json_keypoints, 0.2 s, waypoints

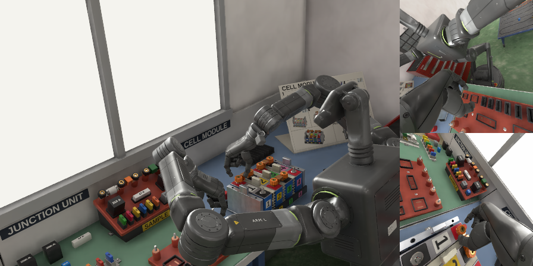R 444 91 988, 0 0 -100, 82 57 0, 20, tips 15 22 124, 15 71 126, 6 43 74, -10 40 66, -21 39 60. L 328 334 1004, 0 -1 -100, 76 65 0, 20, tips 15 -22 124, 15 -71 126, 7 -43 74, -10 -40 66, -22 -39 59. Base. Camera -412 1020 1724, 68 -61 -41, -69 -72 -8
{"right": {"points": [444.8, 91.0, 1107.5, 428.1, 79.1, 987.6, 460.7, 102.1, 987.4], "thumb": [15.0, 22.3, 124.1], "index": [15.4, 71.2, 125.7], "middle": [6.1, 43.3, 73.8], "ring": [-10.1, 40.4, 65.9], "little": [-21.5, 39.4, 59.8]}, "left": {"points": [328.7, 335.1, 1123.8, 343.7, 347.4, 1003.7, 313.2, 321.4, 1003.9], "thumb": [15.2, -22.3, 124.4], "index": [15.3, -71.4, 125.7], "middle": [6.6, -43.5, 73.8], "ring": [-10.1, -40.4, 66.4], "little": [-21.6, -38.7, 59.4]}, "base": [0.0, 0.0, 0.000]}

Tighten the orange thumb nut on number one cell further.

{"right": {"points": [445.1, 92.2, 1097.3, 428.1, 80.2, 977.4, 461.0, 103.5, 977.2], "thumb": [14.4, 22.0, 124.1], "index": [14.5, 70.8, 125.6], "middle": [5.8, 43.8, 72.7], "little": [-21.2, 39.4, 59.9]}, "left": {"points": [329.0, 335.3, 1124.3, 344.1, 347.6, 1004.2, 313.5, 321.6, 1004.4], "thumb": [15.3, -22.4, 124.5], "index": [15.3, -71.8, 125.8], "middle": [6.5, -43.3, 73.0], "ring": [-10.1, -40.5, 66.4], "little": [-21.1, -38.8, 58.8]}, "base": [-0.4, 0.1, 0.000]}
